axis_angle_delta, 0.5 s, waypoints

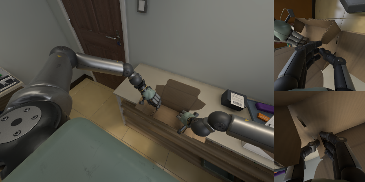R 524 -86 829, 57 16 -81, 13 95 28, 0, tips 0 -6 141, 23 9 146, 0 7 147, -23 5 146. L 486 96 880, 1 -70 -71, -2 71 -70, 0, tips 0 8 145, 23 -2 145, 0 -6 147, -23 -2 146. Base. Head 30 50. Camera 118 39 1446, 56 32 -77, 50 -87 0

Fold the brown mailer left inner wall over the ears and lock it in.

right position: 0.0 0.0 -1.1; rotation: -0.65 0.75 0.14 0.8; thumb: 0.0 2.3 -1.4; index: 0.0 -1.8 -0.8; middle: 0.0 -1.9 -0.9; ring: 0.0 -1.7 -0.8
left position: 0.4 0.5 1.3; rotation: 0.13 0.99 -0.12 0.3; gripper: 0.0; thumb: 0.0 -0.3 -0.1; index: 0.0 -0.1 0.0; middle: 0.0 0.3 -0.2; ring: 0.0 0.0 0.0
base: 0.0 0.0 0.0
